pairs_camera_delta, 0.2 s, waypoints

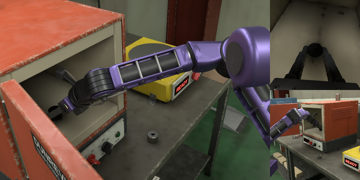R -245 67 887, -65 34 68, 50 -48 72, 39. Camera 741, 0 -83 -56

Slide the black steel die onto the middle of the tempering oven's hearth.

position x=+1 y=+3 z=+3 rotation rx=+0.0 ry=+0.0 rz=+0.0 grip=-10
